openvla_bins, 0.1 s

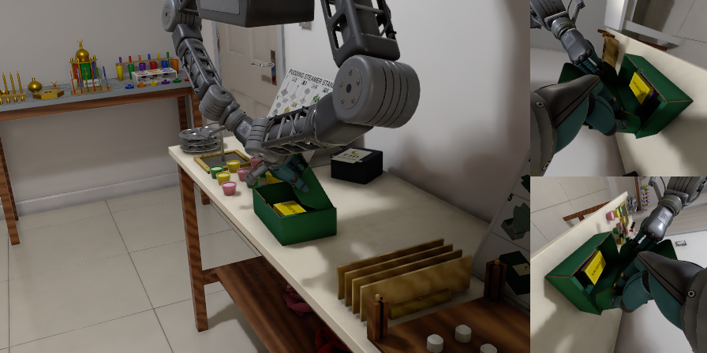R 84 20 1337, 65 60 46, -33 -32 89, 0, tips 16 30 124, 21 44 123, 5 45 124, -12 46 121. L 26 -33 1495, 67 59 46, -33 -32 89, 0, tips 15 -30 124, 21 -44 123, 4 -44 124, -12 -48 121. Base. Camera 1427, -5 -94 -35

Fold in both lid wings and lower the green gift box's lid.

125 134 129 133 132 115 0 128 128 128 128 128 128 128 128 128 128 128 128 125 134 129 132 133 117 0 128 128 128 128 128 128 128 128 128 128 128 128 128 128 128
